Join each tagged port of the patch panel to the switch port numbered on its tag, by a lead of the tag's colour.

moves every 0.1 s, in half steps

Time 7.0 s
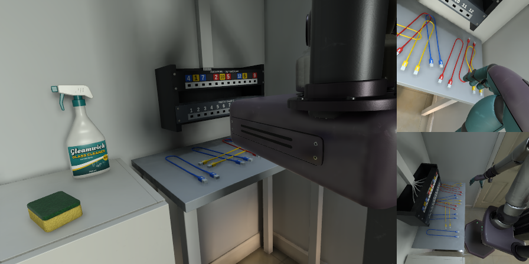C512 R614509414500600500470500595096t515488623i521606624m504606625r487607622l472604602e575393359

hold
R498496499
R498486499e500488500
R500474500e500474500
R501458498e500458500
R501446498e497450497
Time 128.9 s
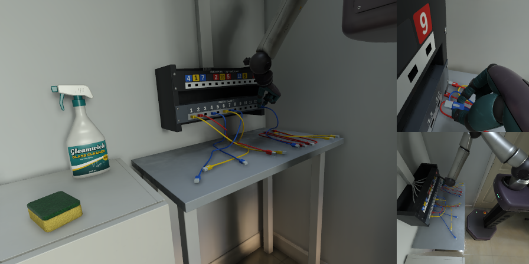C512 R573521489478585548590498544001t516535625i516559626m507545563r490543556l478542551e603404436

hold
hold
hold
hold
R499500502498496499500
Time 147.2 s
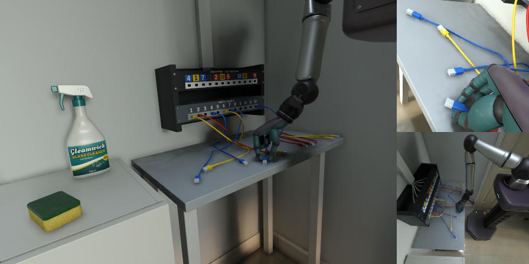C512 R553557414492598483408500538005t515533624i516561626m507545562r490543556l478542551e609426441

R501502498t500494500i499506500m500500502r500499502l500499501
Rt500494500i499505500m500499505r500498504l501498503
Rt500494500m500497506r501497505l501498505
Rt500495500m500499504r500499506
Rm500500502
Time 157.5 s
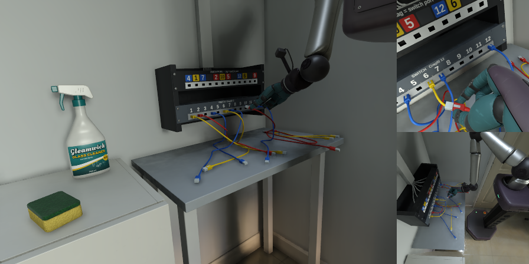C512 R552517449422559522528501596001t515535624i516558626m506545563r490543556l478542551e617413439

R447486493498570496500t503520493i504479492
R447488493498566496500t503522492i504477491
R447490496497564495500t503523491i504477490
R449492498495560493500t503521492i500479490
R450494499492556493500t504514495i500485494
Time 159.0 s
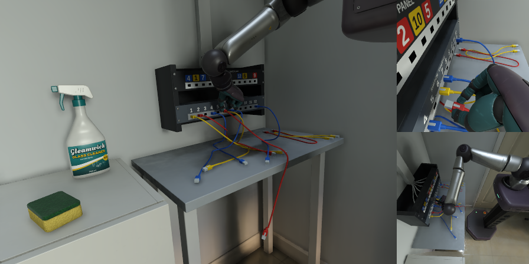C512 R527519456476580555591500541002t516535625i516558626m506545562r490543556l478542551e586433438

R490510518e502508501
Re503508500
hold
hold
hold
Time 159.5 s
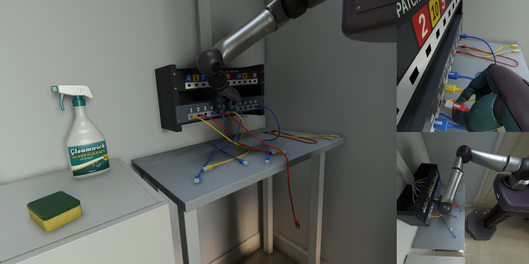C512 R526521458478584549591500541002t515535625i516558626m506545562r490543556l478542551e586434438

hold
hold
R503498500498500499500
R504498501
hold
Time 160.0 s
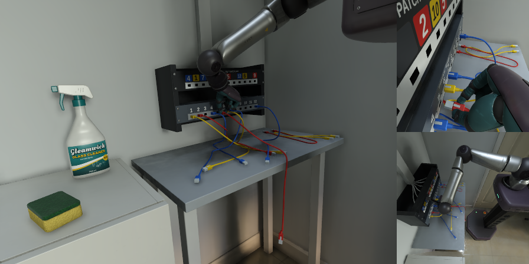C512 R526521458478584549591500541002t515535625i516558626m506545562r490543556l478542551e586434438

hold
hold
hold
hold
hold
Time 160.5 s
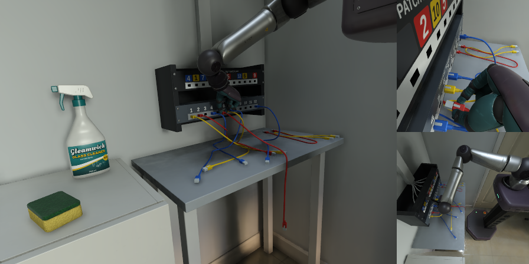C512 R526521459478585549591500541002t515535625i516558626m506545562r490543556l478542551e586434438

hold
hold
hold
hold
hold
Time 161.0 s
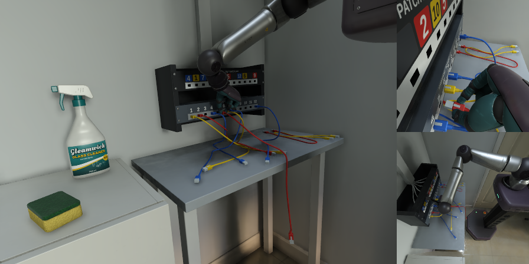C512 R526521459478585549591500541002t515535625i516558626m506545562r490543556l478542551e586434438

Rt500512497
hold
hold
hold
hold
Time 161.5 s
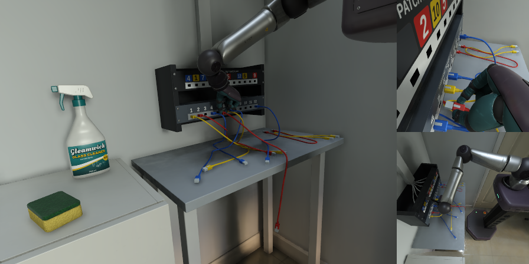C512 R526521459478585549591500541002t515535625i516558626m506545562r490543556l478542551e586434438

hold
hold
hold
hold
hold
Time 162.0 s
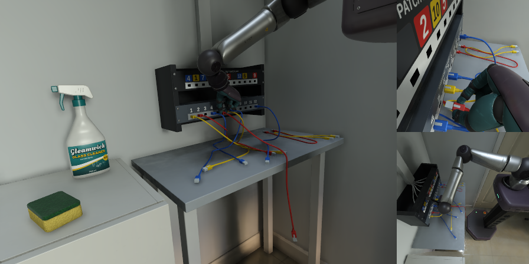C512 R526521459478585549591500541002t515535625i516558626m506545562r490543556l478542551e586434438

hold
hold
hold
hold
hold
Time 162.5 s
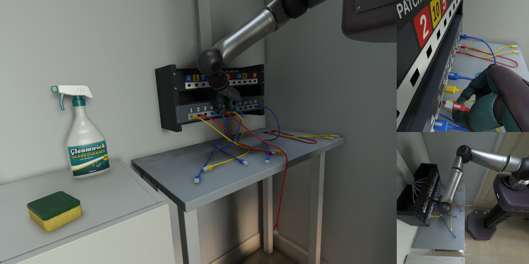C512 R526521459478585549591500541002t514535625i516558626m506545562r490543556l478542551e586434438

hold
hold
hold
hold
hold
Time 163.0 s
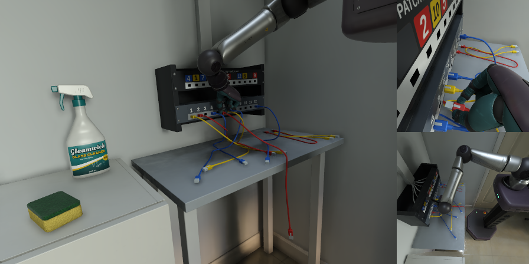C512 R526521459478585549591500541002t515535625i516558626m506545562r490543556l478542551e586434438

hold
hold
hold
hold
hold
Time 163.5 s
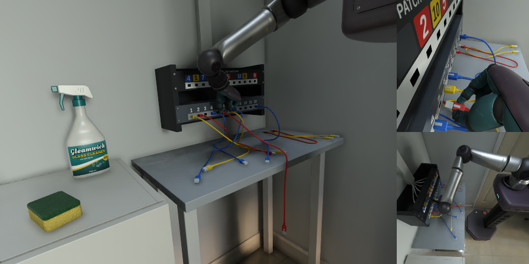C512 R526521459478585549591500541002t515535625i516558626m506545562r490543556l478542551e586434438

hold
hold
hold
hold
hold
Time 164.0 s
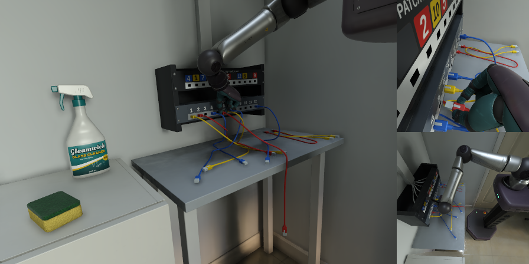C512 R526521459478585549591500541002t515535625i516558626m506545562r490543556l478542551e586434438

hold
hold
hold
hold
hold
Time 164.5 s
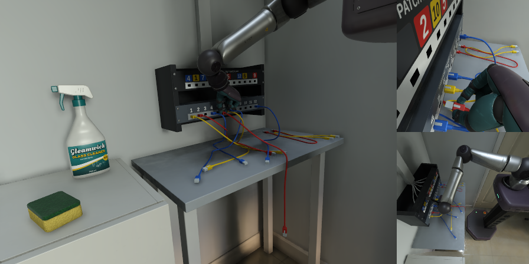C512 R526521459478585549591500541002t515535625i516558626m506545562r490543556l478542551e586434438

hold
hold
R503500500500494500500
R502500501498490499500
R503500503498486499500
R502500504497486500500
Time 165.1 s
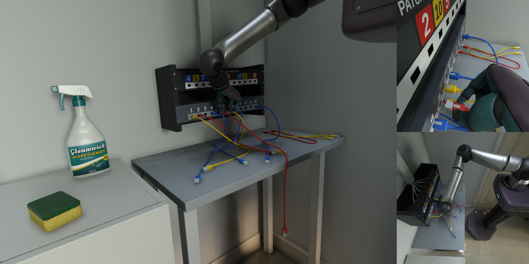C512 R526521459477585547590500545002t515535625i516558626m506545562r490543556l478542551e587433438

R502500504497488500500
R499500504
hold
hold
hold
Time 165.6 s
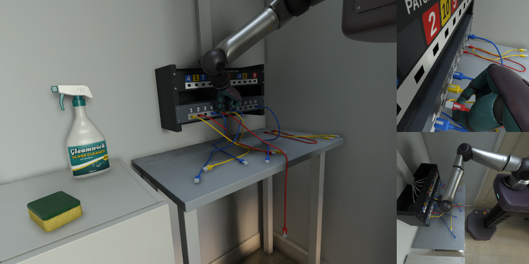C512 R526521460474585545587500549002t515535625i516558626m506545562r490543556l478542551e588432439

hold
hold
hold
hold
R502498501t501514495i502487496
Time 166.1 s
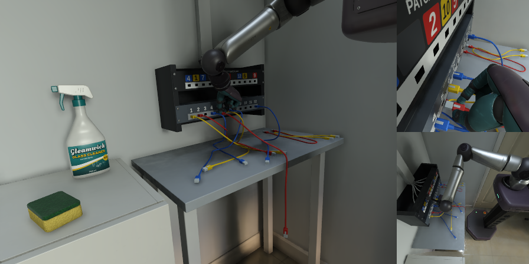C512 R526521460474585545587500549002t515535625i516558626m506545562r490543556l478542551e588432439

R500498506
R499498507
R499498507i503485495
R498498506
R498498506
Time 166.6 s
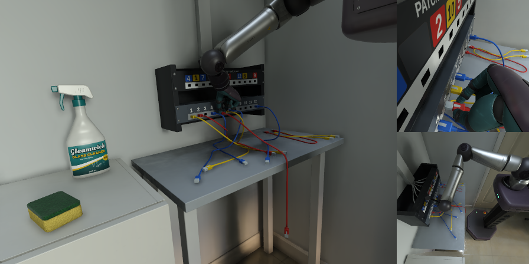C512 R525521461474586545587500549001t514536624i517559626m506545562r490543556l478542551e588432439

hold
hold
hold
R497498503
R496498507t503516495i502481493
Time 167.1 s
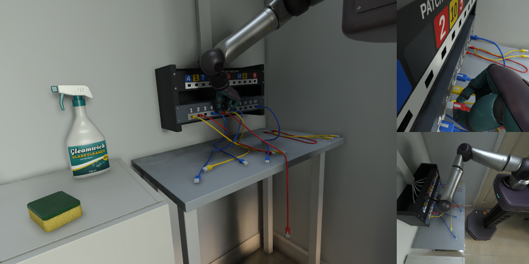C512 R525521462474586545587500549001t514536624i517559626m506545562r490543556l478542551e588432439

R495498509t504519493i503478491
R494498510t503515495i502482494
Rt501505498i500494498
Rt500498500i497501500
R500500500t501496500i500503499
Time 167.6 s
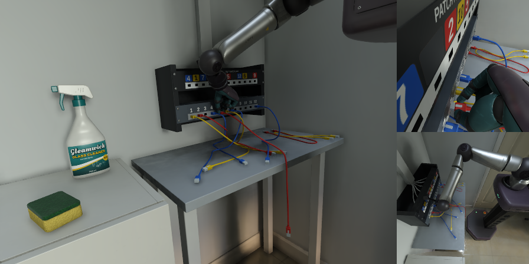C512 R524521463474586545587500549003t512535624i516561627m506545562r490543556l478542551e587432438

R503500497t501494500i500504499
R505498494t502494500i499504499m500499505r500498504l500499504
R505498494503500500500t502498500m500499504r500499503l500499503
R508500491506502502500t501499501i498503500m500499507r500498507l501498506
R508504488512502505500t501499501m500500504r500499504l500500503
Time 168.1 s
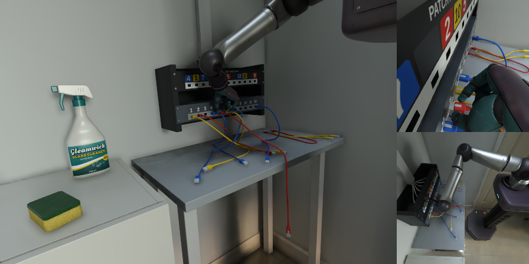C512 R524521462474584547587500549007t515531624i516562625m506543568r490541561l478540555e587432438

R510506482516504509500r500500504l500500503
R512508481519504512500m500500502r500500502l500500502
R512508481521504513500m500500502r500500502
R512506481522504511500t499499500i500499500m500500502r500500502
R510506482520504510500t499500500m500500502r500500502l501500501
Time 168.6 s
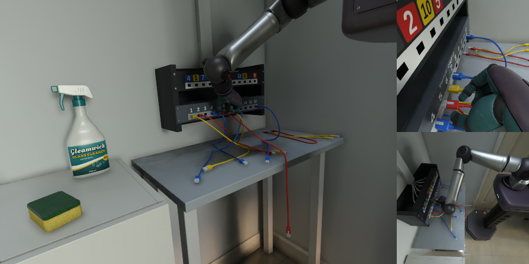C512 R526522459469575558588500547008t516530625i515564625m507543571r490541565l478540558e586434438

R509504484517504507500m500500502r500499501
Ri500499500m500500502r500499501
R502500494507502504500l500499501
R503500497m500501501
hold
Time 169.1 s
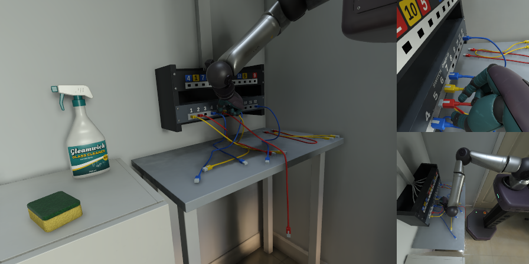C512 R527523458468570564589500545008t515531625i515563625m507543574r490540566l478539560e584436437

R503498500500500500500
Rt500505500i501495500
hold
Rt500505500i501495500
Rt500505500i501494500
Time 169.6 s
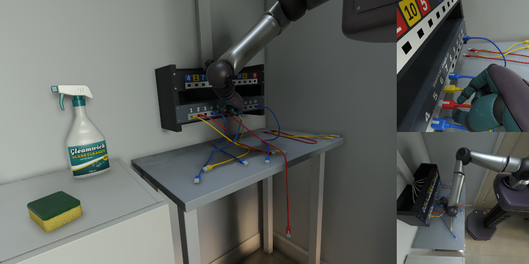C512 R527523458468570563589500545001t515536625i516559626m507544574r490540566l478539560e584436437

Rt500505500
Rt500505500i500497500
Rt500501499i500497499
R496500505t501512495i502486495m500500499r500500499l501501499
R491498511t502523491i504475490m500500497r500500497l501500497e500504500
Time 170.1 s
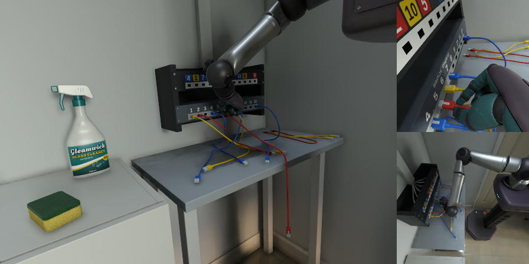C512 R526523458468571563589500545000t515539624i516555626m507544573r490540566l479539559e584436437

R487496515t503530486i506470485e500504500
R483494520t504529487m500500497r500500497l501500497
R480494523i506469485m500500497r500500497l501500497
R478496526m500500497r500500497
R478496526m500500497r500500497l500500498
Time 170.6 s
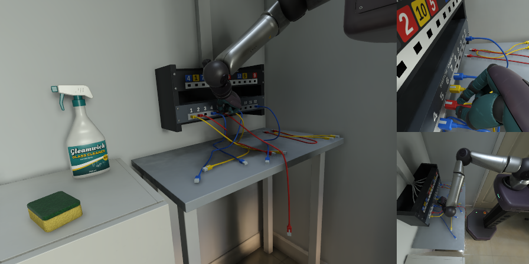C512 R525522460469571563590499544000t512542623i516557627m507544568r490540561l479539555e583437437

R478496526t506526488m500500497r500500497l500500498
R478498526
R480498525m500500498r500500498
R487500518t506516493i505476489m500500501r500500501l500500501
R498502509t505500499i502492496m500500502r500500504l500500503
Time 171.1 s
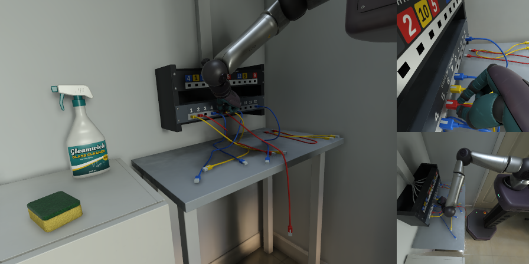C512 R524521460470571563590499544000t511543623i515558627m507544566r491539559l479539553e583437437

R506504500t504489501i500504498m499499508l499501505
R512504492t504487502i500505499r499502505l500500505
R511502491t503487502i499506500r499501504
R511500491t501493501i499505500m500500502
Rt500497500i500502500l501500501
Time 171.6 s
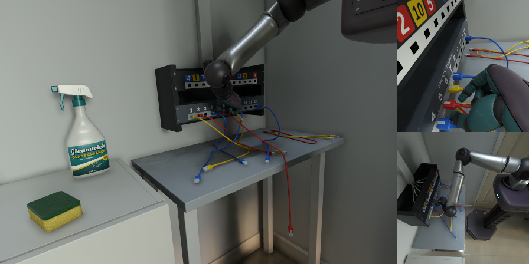C512 R525522459468570563589500545008t516531624i515564625m506543574r490540565l478539559e584437437

Rt499498500i499500500
Rt499499500i500499500
Rt499500500
R507490492
R513472482
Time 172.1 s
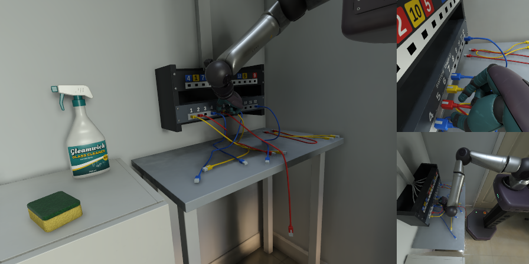C512 R526522458468570563589500545009t515530624i515563625m506543574r490540566l479539560e584436437

R531454477500498500500
R553444480497496500500t500501500
R573448495497492500500e576446516
R590460516496488499500e596450515
R603474535496486499500t500498500i500502500
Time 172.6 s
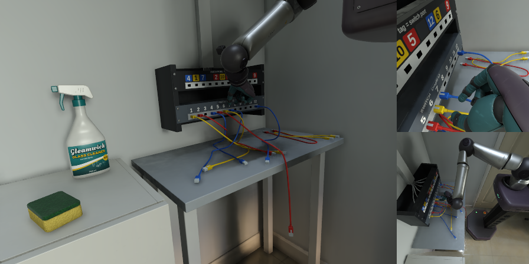C512 R536513457466571561587500548008t515530624i515563625m506543574r490540566l479539560e594428440

R612486548494484498500
R618494556495482496500
R620500560494480495500e625444488
R620508566494480495500
R619514570493480496500
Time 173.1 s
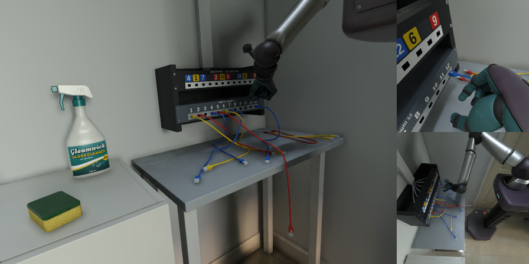C512 R561512469460575553580500560011t515528624i515565625m506543574r490540566l479539560e619416439

R615524575493480496500
R610532578494480495500e595478471
R604542581494480495500e581494475
R597550583495482496500e568508480
R588558585495482496500e554522487
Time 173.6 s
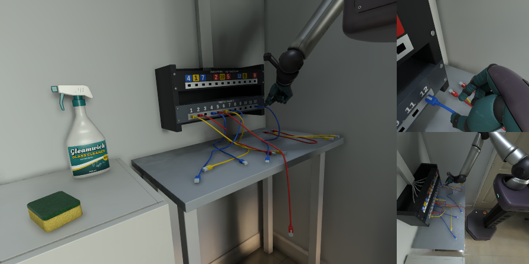C512 R581520486455578544571501570011t515528624i515565625m506543574r490540566l479539560e638412434

R575566585495482496500e539536495
R563572582495484496500e526548501
R553576579497486495500e513558506
R540576573497488495500e502564510
R528574565497490495500
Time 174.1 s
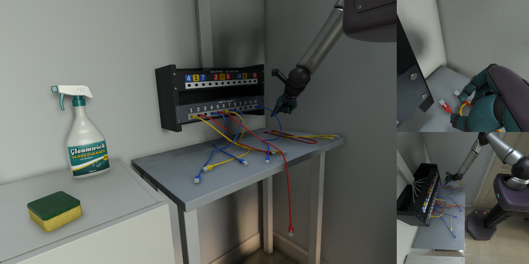C512 R592535502454581537563501578011t515528624i515565625m506543574r490540566l479539560e643421434

R519570554497492497500
R510568543498494499500
R502564531
R494558522
R492544512
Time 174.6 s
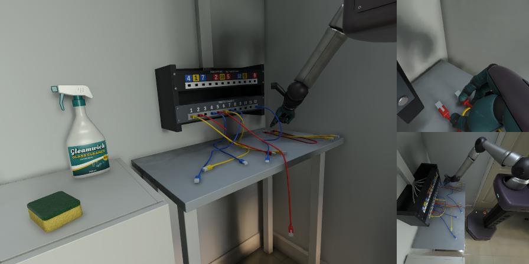C512 R593549510453581534560502580011t515528624i515565625m506543574r490540566l479539560e640434436

hold
hold
hold
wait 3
R497498497
hold
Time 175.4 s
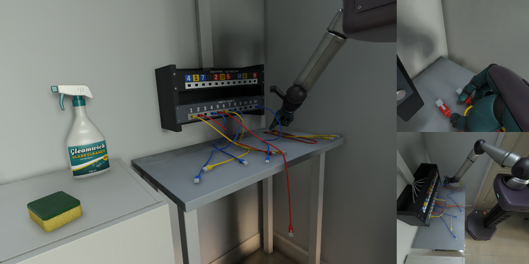C512 R593551511453581534561502580011t515528624i515565625m506543574r490540566l479539560e639437437

R495498496
hold
hold
hold
hold
R485502508500504497500t500499500i500502500
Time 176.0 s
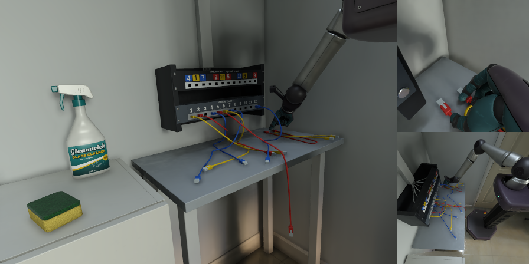C512 R592551510453581534561502580011t515528624i515565625m506543574r490540566l479539560e639437437

R470508519498508496500
R465518522498508496500
R471524517500508497500t500499500
R484526510
R493522505
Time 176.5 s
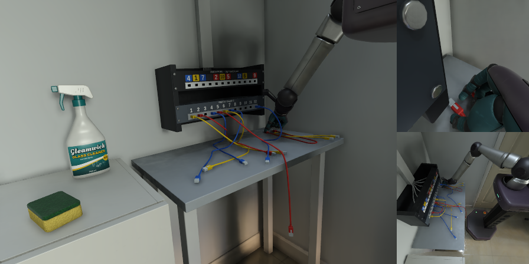C512 R587555514456583536564501577013t515527624i516567625m506543574r490540566l479539560e630441439

R497518500
R500516497
hold
hold
Rt498500500i499501500
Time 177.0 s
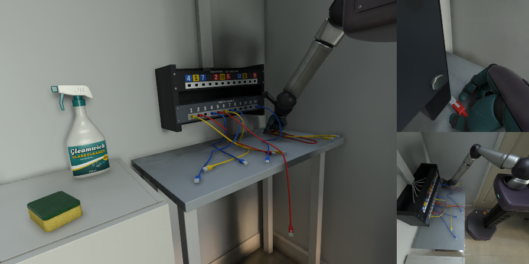C512 R587557514456582536564501576013t516526624i516567625m506543574r490540566l479539560e629443439

R498506499498500499500t498505500i499497500
hold
Ri500497500
Rt498505499i500496500
Rt498505499
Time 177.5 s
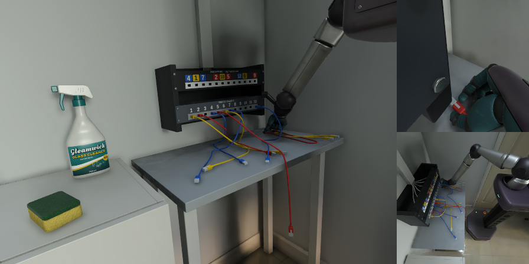C512 R587557515457583536565500576009t517530625i516564625m506543574r490540566l479539560e629443439

Rt498505500i500496500
Ri500495500
Rt499499500i500495500
Rt500505498i501493498m500500499
Rt500513495i502487495m500500497r500500497l500500498
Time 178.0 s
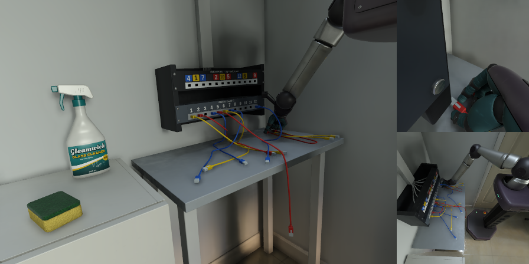C512 R587557515457583536565500576004t516533624i516560626m506543574r490540566l479539559e629443439

Rt501520493i503483493
R500500494m500500497l501500497
R501494493i502484494m500500497r500500497l501501497
R504486493m500500497
R504478493m500500497r500500497l500500498
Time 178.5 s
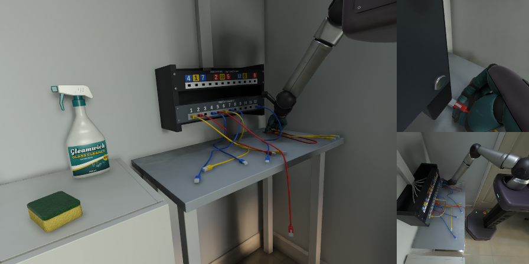C512 R587556514457583535565501576001t515535624i516559625m506544569r490540561l479540555e629442439

R505474494t502511496i502490496m500500497r500501497l500500498
R504476495t502506498i501494498m500500497l500500498
R504484495m500500497r500501497l500501498
Rm500500497l500501498
Rr500501498
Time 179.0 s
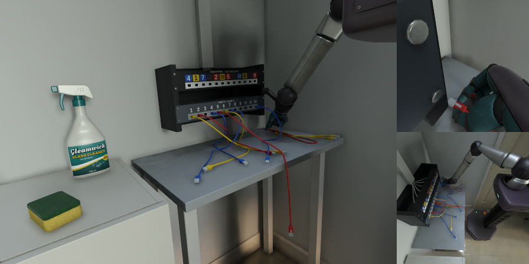C512 R588553514457583536565501576002t515535623i516560625m506544565r490541557l478541552e630438439

hold
Rm500501498r500501499l500501499
hold
R498484499502500501500t502509498i501491498m500501499r500501499
R500462497503500505500t502510497i501491497e523478499
R503434487508500509500i501490497e547462488
R511414467512498513500i502489496
